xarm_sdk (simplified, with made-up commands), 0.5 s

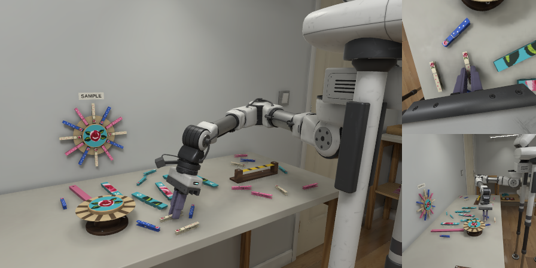R 498 351 15, -1 32 -95, 100 2 0, 9. Base. Camera -153 702 398, 81 -55 -20, -55 -83 2
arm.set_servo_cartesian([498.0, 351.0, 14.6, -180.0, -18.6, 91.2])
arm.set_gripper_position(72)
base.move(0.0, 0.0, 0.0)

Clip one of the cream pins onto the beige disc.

arm.set_servo_cartesian([527.9, 372.2, 58.6, -180.0, -18.6, 90.2])
arm.set_gripper_position(0)
